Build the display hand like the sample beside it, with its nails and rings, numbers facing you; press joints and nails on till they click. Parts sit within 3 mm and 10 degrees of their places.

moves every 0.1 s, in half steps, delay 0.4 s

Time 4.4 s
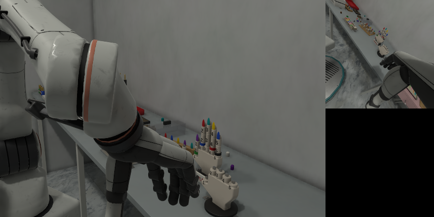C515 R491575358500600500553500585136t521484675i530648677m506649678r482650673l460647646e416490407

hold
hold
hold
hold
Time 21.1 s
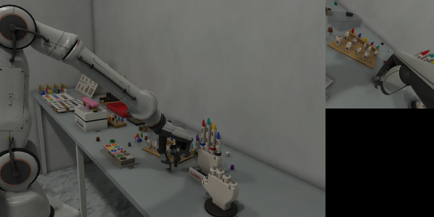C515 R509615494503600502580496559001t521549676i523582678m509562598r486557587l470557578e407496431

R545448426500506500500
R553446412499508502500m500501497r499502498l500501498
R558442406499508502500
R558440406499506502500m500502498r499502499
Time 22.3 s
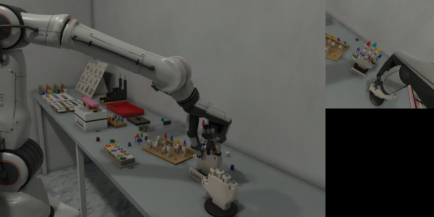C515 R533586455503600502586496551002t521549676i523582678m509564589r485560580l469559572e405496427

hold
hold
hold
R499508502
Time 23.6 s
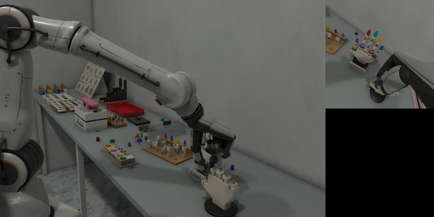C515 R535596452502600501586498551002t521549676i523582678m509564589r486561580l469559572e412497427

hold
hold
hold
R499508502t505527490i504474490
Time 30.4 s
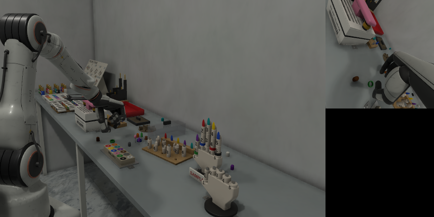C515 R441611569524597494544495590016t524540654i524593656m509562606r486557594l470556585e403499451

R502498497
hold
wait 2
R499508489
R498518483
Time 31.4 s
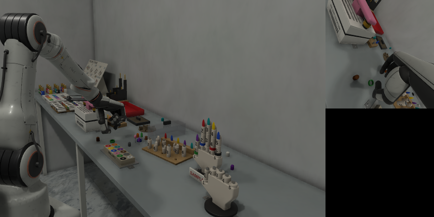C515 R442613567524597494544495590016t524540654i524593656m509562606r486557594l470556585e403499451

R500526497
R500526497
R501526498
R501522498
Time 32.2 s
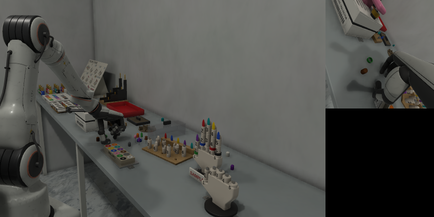C515 R441624565524597495544494590016t524540654i524593656m509562606r486557594l470556585e404500455

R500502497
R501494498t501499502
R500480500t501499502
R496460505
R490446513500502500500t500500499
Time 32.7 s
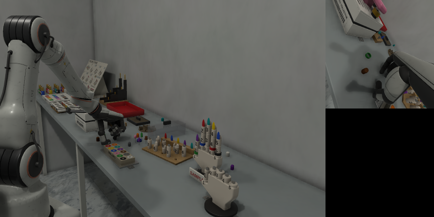C515 R441624565524597495544494590015t524541654i524593656m509562606r486557594l470556585e404501455

R480446525500504500500
R471452538500506500500
R463454547498508499500
R464456550498508499500
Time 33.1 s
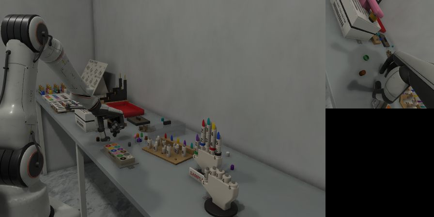C515 R441619566524597495544494590016t524540656i524593657m509562606r486557594l470556585e403500453

R466470544500508500500
R471486538500506500500
R477506530500504500500
R482520524
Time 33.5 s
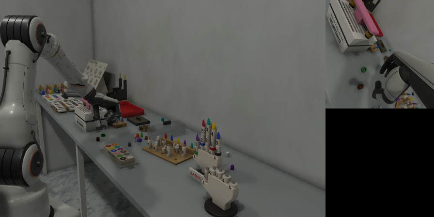C515 R434608575524597493548494587016t524540654i524593657m509562606r486557594l470556585e402500455

R490526513502502501500
R496522505
R498512499
R500502497
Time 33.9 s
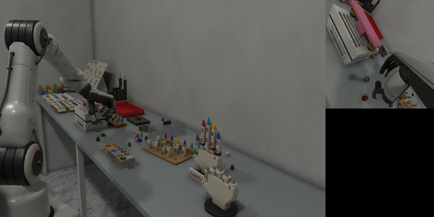C515 R428607583524597491552495585016t524540654i524593657m509562606r486557594l470556585e400503463

hold
hold
R501508498
R501520498
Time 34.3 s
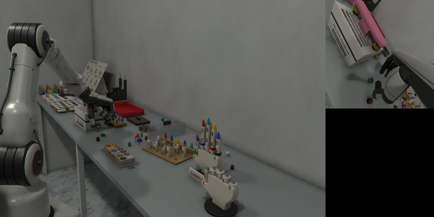C515 R426611585523597492553495585016t524540654i524593657m509562606r486557594l470556585e399505466

R502526497
R500522497
R500522497
R500522497
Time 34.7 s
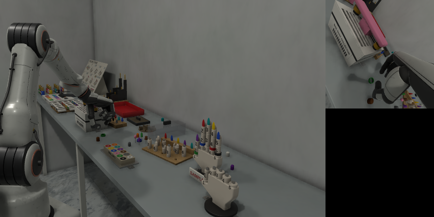C515 R426613585523597492553495585016t524540654i524593657m509562606r486557594l470556585e399505466

R502524497
R501526496t500503500i500497499
R500518497t500505500i501494499
R501508498i501495500
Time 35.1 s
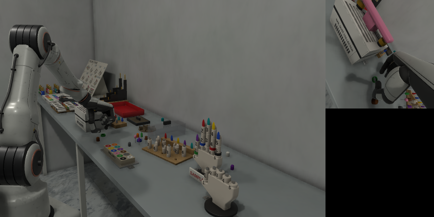C515 R426618585523597492553494585016t524540654i524593657m509562606r486557594l470556585e399506469

R501502498t500503500i501495500
Ri500495500
Rt500502500i500495500
Rt500499499i500499499l500500499
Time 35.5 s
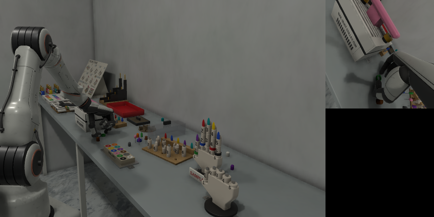C515 R426623585523597492553494585010t525544654i525589656m509562605r486557594l470556585e399508471

Rt500501499i500499499m500500496r500500496l500500496
Rm500499495l501500496
Rt500504499i500497499m500500495r500500496l501501496
Rm500500495r500500496l501501496
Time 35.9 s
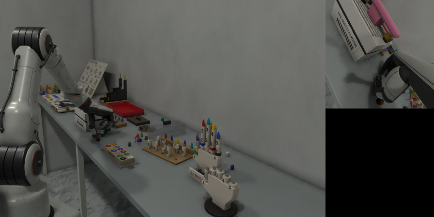C515 R427624585523597492553494585007t524545655i525585657m509562605r486557594l470556585e399508471

Rm500500496r500500496
Rm500500496r500501496l500501497
Rm500501497
R501496498r499502498
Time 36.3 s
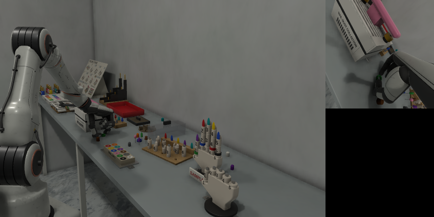C515 R427624585523597492553494585006t524545654i525585656m509561600r486557589l470556580e399508471

R501492498
R500490497
R500486497t500502500
R502476497m500500501r500500501
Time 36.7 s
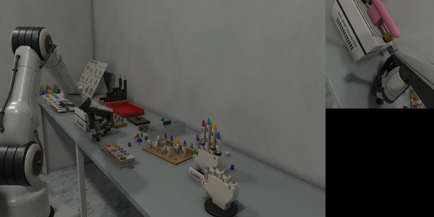C515 R427624585523597492553494585006t524546654i525585656m509562595r486558585l470558577e399508471

R505464494l500500501
R512454484t501502499m500500502
R522450472
R539456452
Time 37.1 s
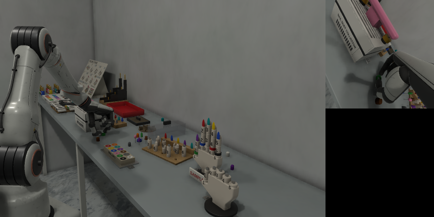C515 R426621585523597492553494585006t524546654i525585656m509562595r486559584l470558576e399507471

R554464433
R568464419500498500500
R578462406
R583468400
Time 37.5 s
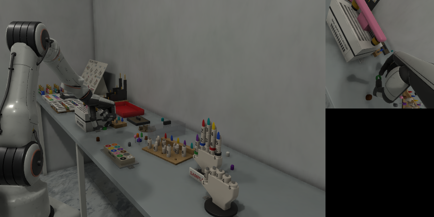C515 R430612581523597492553494585006t525546654i525585656m509562596r486559585l469558577e400504464

R584478398497498500500
R583482400t500502499
R584482398t500503499i501497499m500500499
R584482398498500499500r500500499l501500499
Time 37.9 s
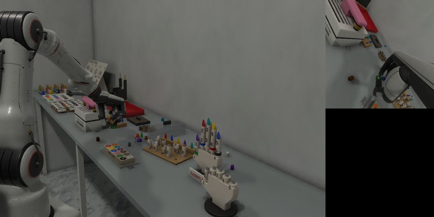C515 R445605562523597493552494585006t525546654i525585656m509562596r486559585l469558577e402498447

R585482399m500500498
R579484407498500499500
R573484412498498499500
R570486415
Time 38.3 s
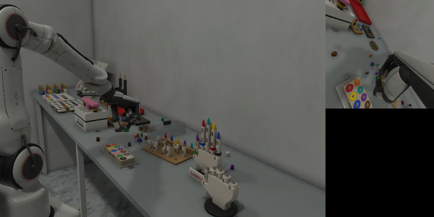C515 R464601540523597493550494586006t525546654i526585656m509562596r486559585l469558577e400496429

R569486417
R568486419
R570486415496498499500
R570486415
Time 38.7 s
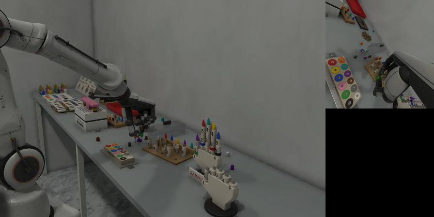C515 R480597520523597494549494587006t525546654i526585656m509562594r486559585l470558576e394496420

R575486409
R580486403
R583486400497498500500
R584484398
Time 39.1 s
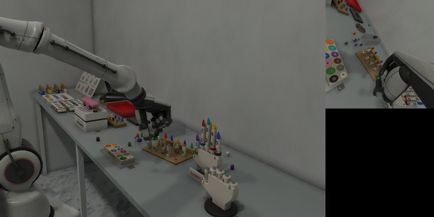C515 R495594502523597494548494588006t525546654i526585656m509562594r486559585l470558576e390497420

R583484400
R583486400497498500500
R574488411
R564490423
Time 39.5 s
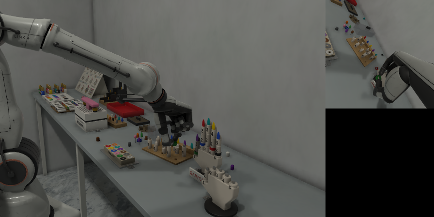C515 R513591481523597494547494588006t525546654i526585656m509562594r486559585l470558576e392496425

R546502444
R535516458
R520526477498500499500
R510530487
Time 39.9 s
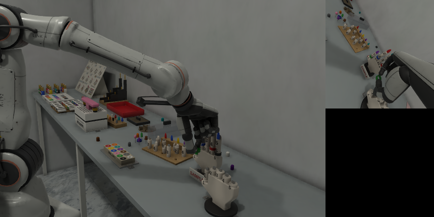C515 R530588460523597495546494589006t524546654i526585656m509562594r486559585l470558576e405496427

R501520496i500497499r500501499
R497508500m500500501
Rr500500501l501500501
Rm500500502
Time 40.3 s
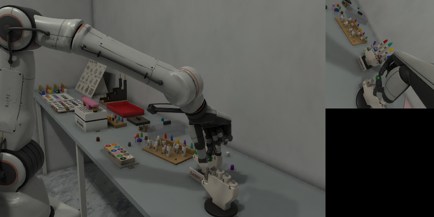C515 R537592452523597494546494589006t524546654i526585656m509562594r486559585l470558576e413497427

hold
hold
hold
R498498503
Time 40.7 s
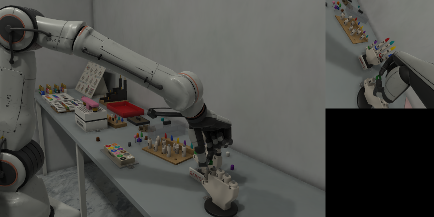C515 R537594452523597494546495589006t524546654i525584657m509562595r486559585l470558577e414497427

hold
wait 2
R496506499499500494500
R494512498499500492500
R495518496
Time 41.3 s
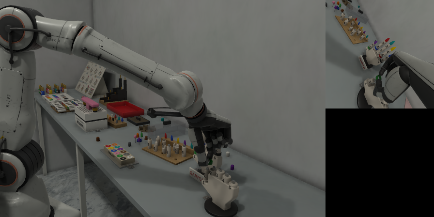C515 R537593452523597494546495589006t524546654i525584657m509562596r486559585l470558577e414497427

R497518498
R498518499
R499514502
R499512502
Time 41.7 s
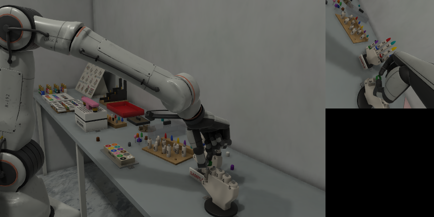C515 R536595452526596493546494589006t524546654i525584657m509562596r486559585l470558577e413497427

R500510500
R498506499
hold
hold
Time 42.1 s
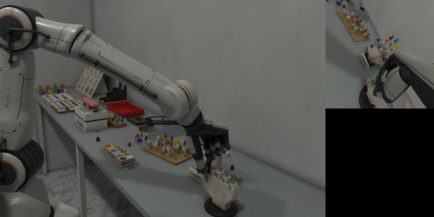C515 R536598452527596493546493589006t524546654i525584657m509562596r486559585l470558577e414497427

hold
R500508500
R499516502
R499520502
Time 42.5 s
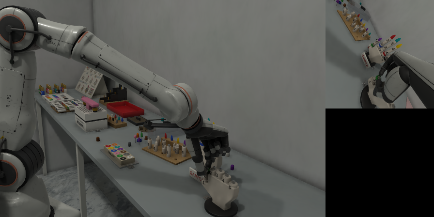C515 R536600452527596493546493589006t524546654i525584657m509562596r486559585l470558577e414497427

R499518502
R500516500
R498510499
hold
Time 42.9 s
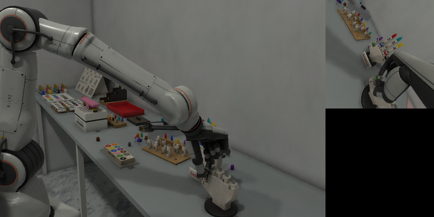C515 R536603452527596493546493589006t524546654i525584657m509562596r486559585l470558577e415497427

hold
R499498502
hold
Rt500502499i500498499
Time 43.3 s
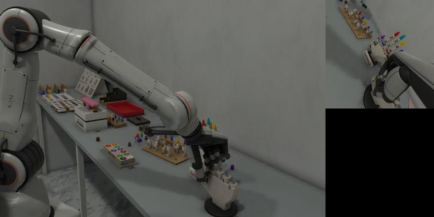C515 R536606452527596493546493589006t524546655i525584657m509562596r486559585l470558577e417498427

Rt500501500i500499500
Rt500499500i500501500
Rt500498500i500502500
Rt500497500i500503500
Rt500495500i499507500m500500503r500499503l500499502
Rt500497500m500499506r500498504
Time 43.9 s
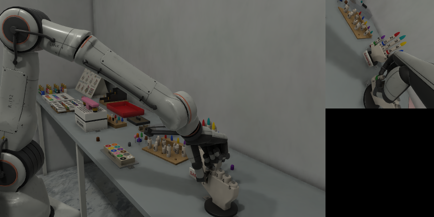C515 R536606452527596493546493589006t524546655i525584657m509562596r486559585l470558577e417498427

Rm500500507r500498505l499500504
Rr500499504l500500502
Rm500500503l500500502
Rr500500503l501500502
